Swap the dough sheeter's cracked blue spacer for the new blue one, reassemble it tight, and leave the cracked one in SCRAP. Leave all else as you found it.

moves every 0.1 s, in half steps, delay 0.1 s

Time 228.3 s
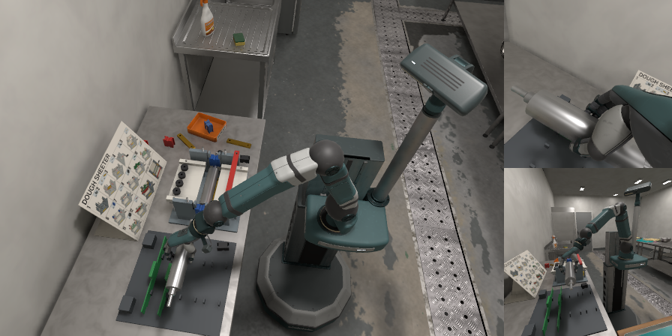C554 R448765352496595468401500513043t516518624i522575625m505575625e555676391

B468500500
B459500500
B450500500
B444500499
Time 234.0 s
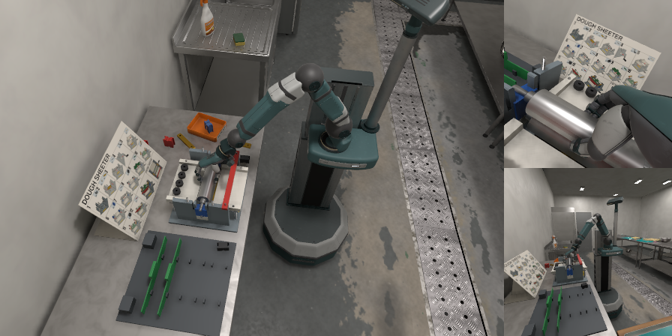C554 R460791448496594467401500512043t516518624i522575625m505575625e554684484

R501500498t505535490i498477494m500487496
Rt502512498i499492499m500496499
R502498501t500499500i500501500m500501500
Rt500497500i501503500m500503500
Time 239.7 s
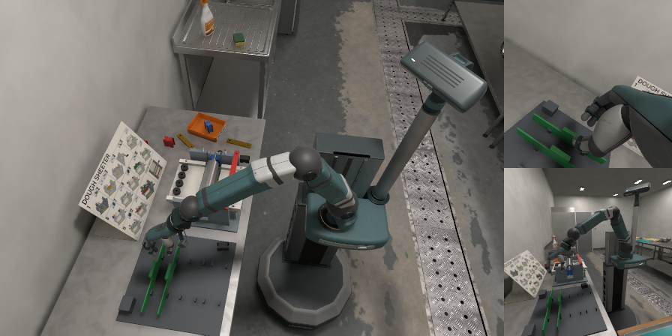C554 R430765357496596472401500512029t515525624i521568625m504568625e541684391

Rt500476502i496527501m501478475
Rt500468499i495530499m501479460
Rt500473497i495524496m502487463
Rm501496477
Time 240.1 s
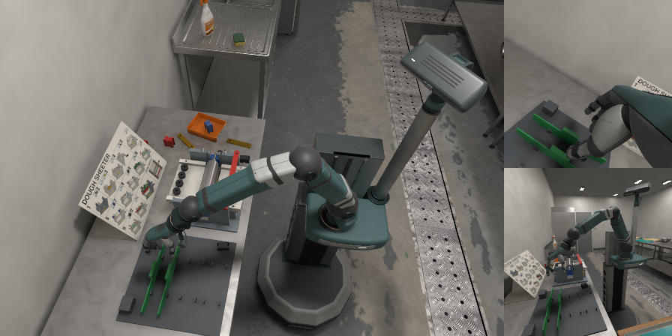C554 R430765357496596472401500512051t515504626i518593627m505547601e541684391

Rm501498491
Rm500499494
Ri500501500m500500495
hold
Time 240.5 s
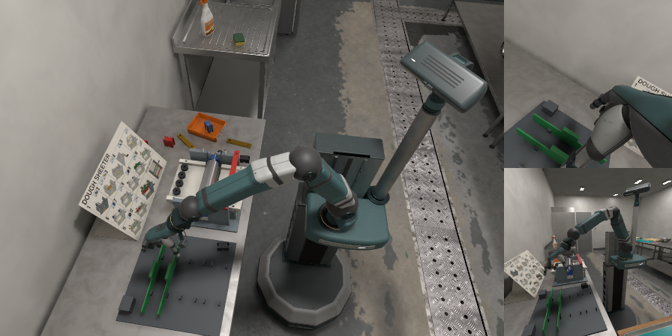C554 R430765357496596472401500512071t515489623i515605623m506543578e541684391

R499508497t501514501i500484502
R498524492t501516501i500482502
R498550487497502501500t500515501i500484501
R499582490t500512500i500489500
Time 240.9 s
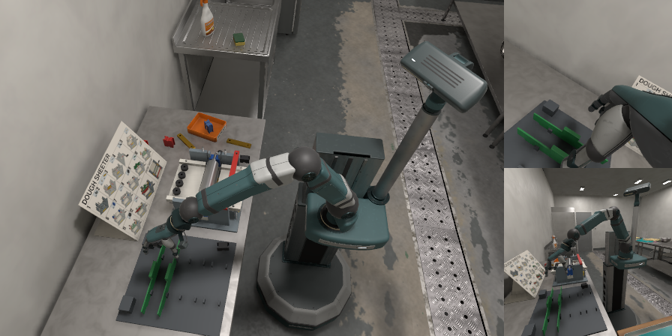C554 R430767356496596472401500512055t516499624i515593626m506543574e540685390

R499602493t500513500i500488500
R500608496500500500500t500513500i500488500
R499600497t500511500i500488500
R500578500t500509500i500490500
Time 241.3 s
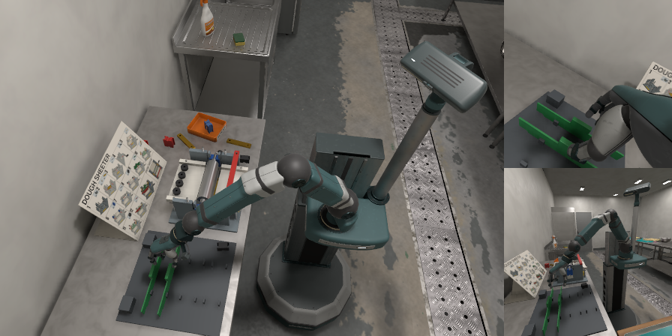C554 R429784355496596471401500512036t516511625i515581626m506543574e533690388

R500550500t500508500i500495500
R502524501t500500499i500496499
Rt501513497i502484496m500500498
Rt500501500i500497500m500500501
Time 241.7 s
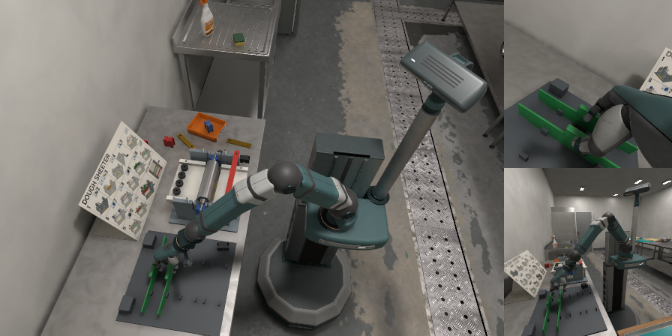C554 R429798355496596471401500512019t515523624i516570625m506543574e528695387

Rt501514497i501488497m500500499
Rt499497501i498508502m500500501
Ri499506501
R501500498
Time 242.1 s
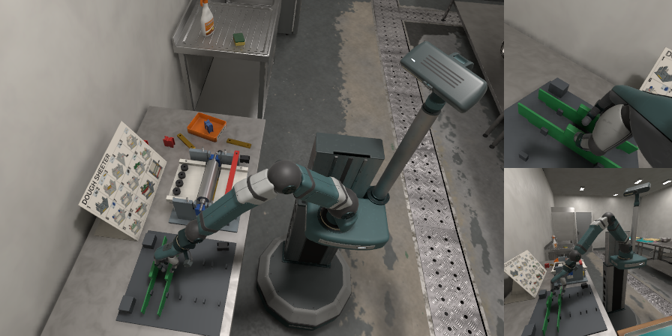C554 R430798355496596471401500512006t516531623i516560623m506543573e528695387

hold
R501500498500500500500
hold
hold
R499518506
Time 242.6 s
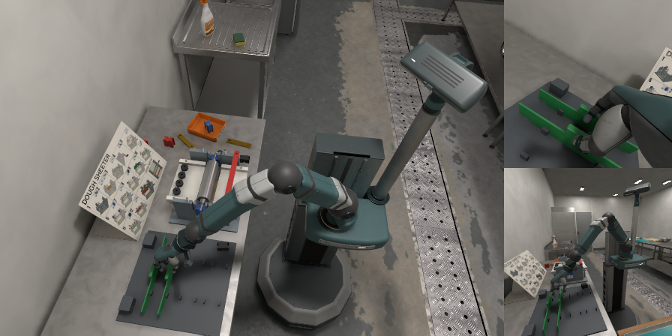C554 R430798354496596471401500512016t515525624i515568625m506543574e528695387

R497534510t500504500i500496500
R498540508
R498530504500500500500t500504500i500496500
R502518501t500504500i500495500
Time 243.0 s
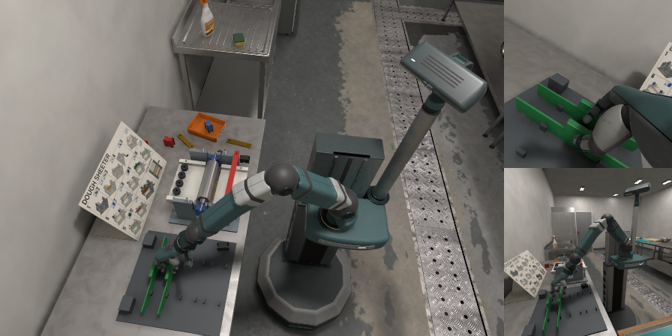C554 R429804356496596471401500513013t515527624i515566625m506543574e526698387

hold
Rt500503500i500495500
Rt500503500i500495500
Rt500503500i501495500
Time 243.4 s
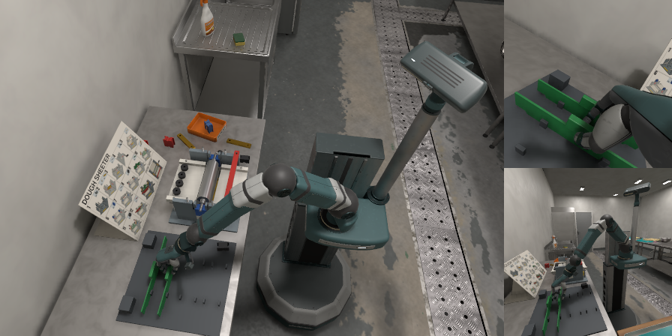C554 R429806356496596471401500513006t515531624i516561625m506543574e525699386

Rt500503500i501495500
Rt500504500i500499500
Rt500503499i500496498
Rt500507498i501492497m500500498
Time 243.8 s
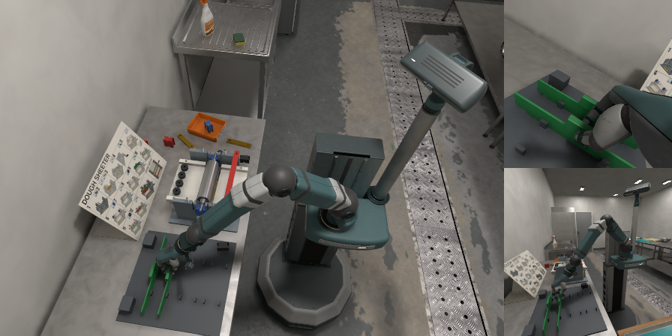C554 R429806356496596471401500513003t515533624i516558626m506543574e525699386

Rt501510496i502487495m500500497
Ri502489496
R500488500t501511496i502489496m500500497
R500472500t501511497m500500497
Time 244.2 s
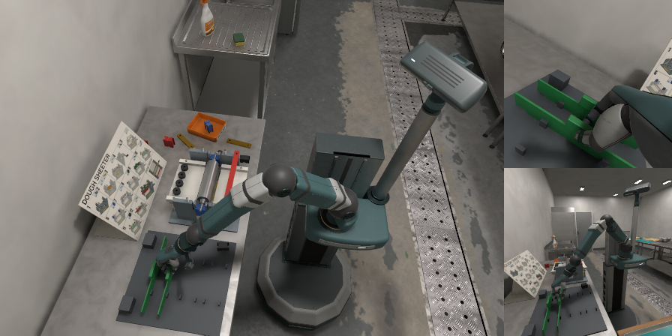C554 R429806356496596471401500513001t515534624i516556625m506544572e525699386

R500458500m500500497
R500450500m500500497
R502438501
R504422502m500500497
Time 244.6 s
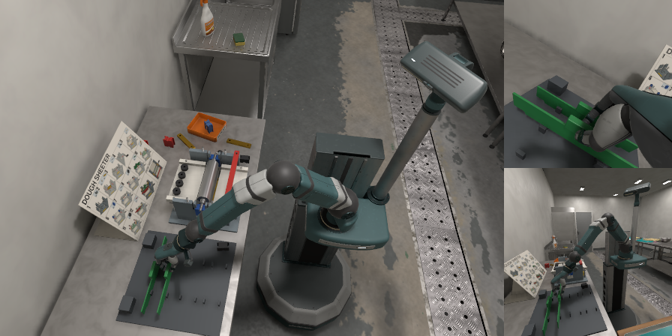C554 R429800356496596471401500513001t515534624i516556625m506544569e528695387

R508414502
R516410504
R524412506m500500497
R532410508
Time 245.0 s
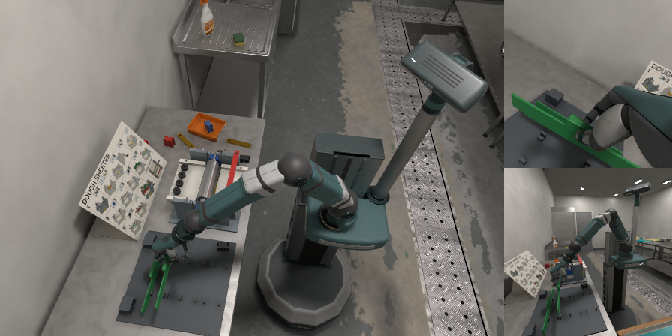C554 R431782356496596471401499513001t515534624i516556625m506544566e536688389

R538412509
R538414509m500501499
R532430508
R524444506
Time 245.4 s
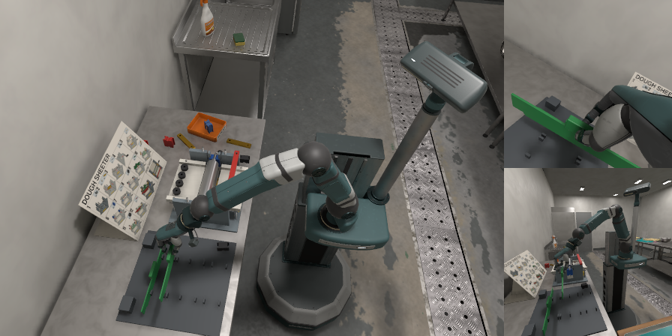C554 R438763358496596471401499513001t515534624i516556625m506544563e549680392

R514466503
R506486501498502499500
hold
R500500500500500500500
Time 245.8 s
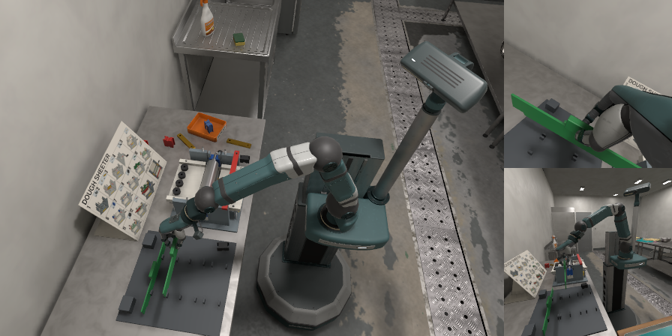C554 R442755359496596471401500513002t515534624i516556625m506545563e554677394

hold
hold
B497500500
B489500500
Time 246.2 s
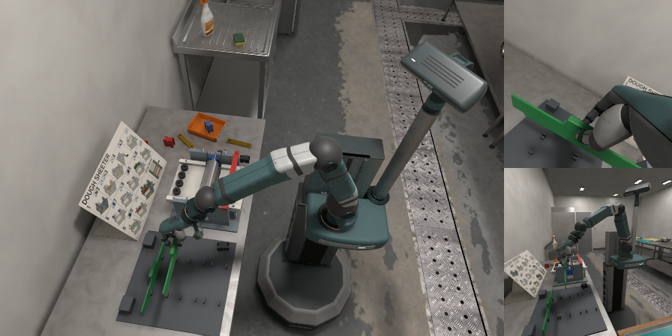C554 R442755359496596471401500513002t515534624i516556625m506545563e554677394

B478500500
B466500500
B456500500
B447500500
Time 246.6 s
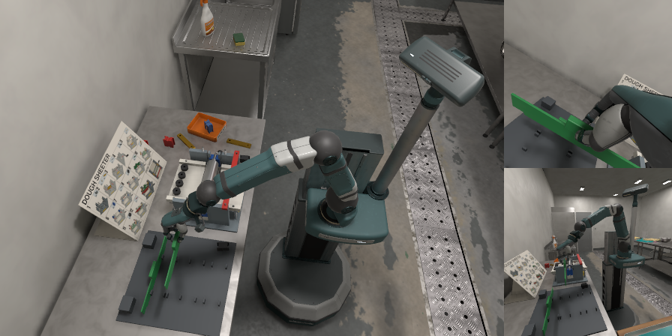C554 R443755367496596471401500513002t515534624i516556625m506545563e555677402

B441500501
B436500501
B433500501
R500500500 B431500500
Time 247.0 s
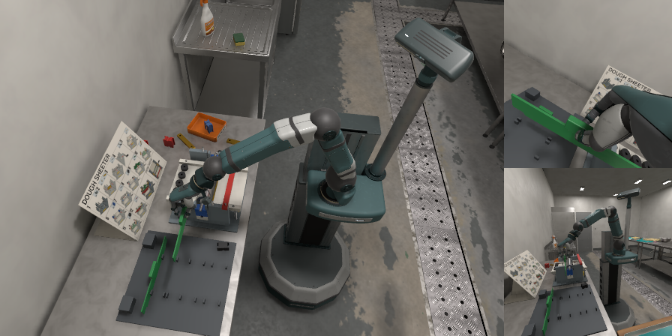C554 R445755388496596471401500513002t515534624i516556625m506545563e558677426

B431500500
B434500500
Rt502511497 B439500501
B446500501
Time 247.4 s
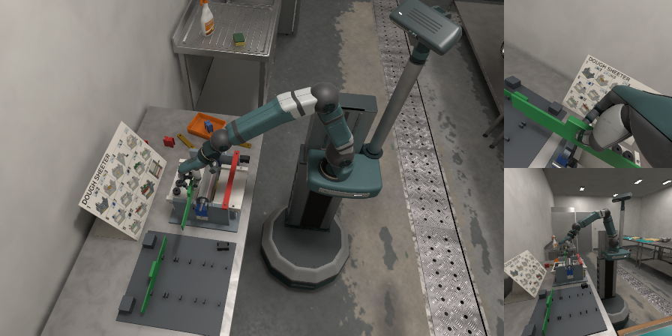C554 R449755420496596471401500513002t515534624i516556625m506545563e561677454

B454500500
B463500500
B473500500
B484500500
